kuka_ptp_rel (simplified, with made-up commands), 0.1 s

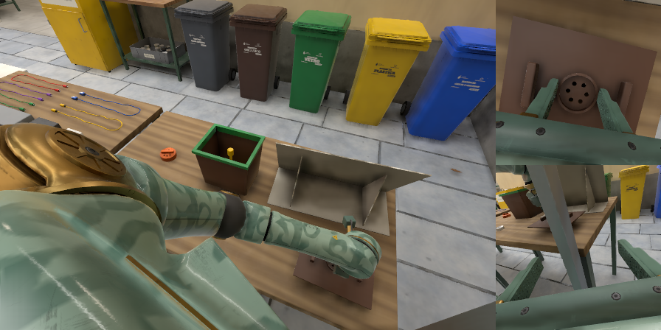R joints -18 22 4 74 144 -76 78, 305 -257 91, 60 79 -15, 80 -60 2, 110. L joints 34 12 -67 75 42 -92 -70, 447 90 58, 31 14 -94, 40 -92 0, 57. Torso joints 501. Base. Head 48 47. Camera 77 59 739, 46 51 -73, 75 -66 0

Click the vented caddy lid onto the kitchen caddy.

R: PTP_REL {A1 0.03, A2 0.01, A3 0.00, A4 -0.05, A5 0.02, A6 -0.03, A7 0.01}
L: PTP_REL {A1 -0.08, A2 1.70, A3 1.86, A4 5.26, A5 2.74, A6 -5.81, A7 2.24}
L: GRIP(47.3)
